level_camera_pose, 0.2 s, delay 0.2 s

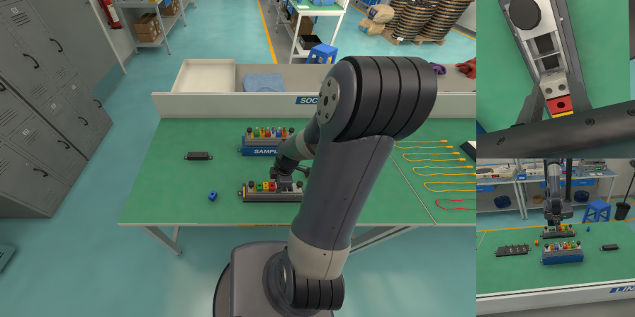R 162 644 368, 0 100 1, 0 1 -100, 33. Base. Head 0 52. Camera 713, 0 78 62, 100 0 0
R540661342500600501500501400033 B500500500 E500500

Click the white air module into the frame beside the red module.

R540660342499600500500500400000
